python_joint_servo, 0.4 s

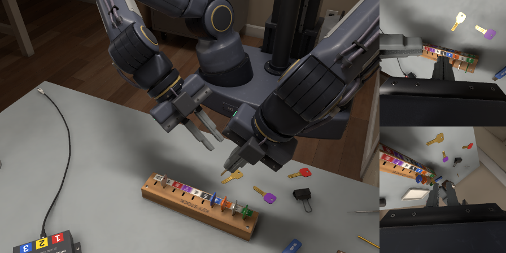R joints 28 44 57 96 -17 48 -24, 479 -9 145, 0 71 -71, -78 44 44, 14. L joints -12 34 2 87 6 57 11, 505 43 128, 0 -44 -90, -1 90 -44, 1. Torso joints 483. Camera 924 170 609, -66 -34 -67, -44 90 -1
right.servo_j([0.488, 0.770, 0.997, 1.682, -0.289, 0.843, -0.417])
right.gripper.move(0.014)
left.servo_j([-0.210, 0.598, 0.038, 1.526, 0.097, 0.998, 0.194])
left.gripper.move(0.001)
torso.move(0.483)

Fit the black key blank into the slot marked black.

right.servo_j([0.504, 0.657, 0.878, 1.674, -0.093, 0.905, 0.082])
left.servo_j([-0.526, 0.865, -0.136, 1.214, -0.208, 1.211, 0.521])
left.gripper.move(0.000)
torso.move(0.485)
